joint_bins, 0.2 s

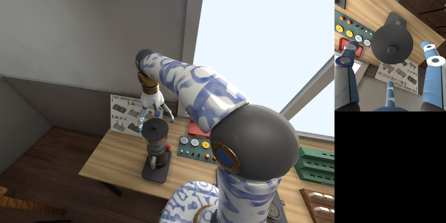R joints -54 13 -9 87 2 81 -46, 363 312 431, 0 0 -100, 0 100 0, 142, tips 0 -82 147, 71 41 147, -71 41 147. Torso joints 578. Base. Camera 19 170 844, 68 16 -71, 23 -97 0

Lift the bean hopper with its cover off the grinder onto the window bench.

127 126 128 133 128 125 129 255 128 128 128 128 128 128 128 128 128 128 128 128 128
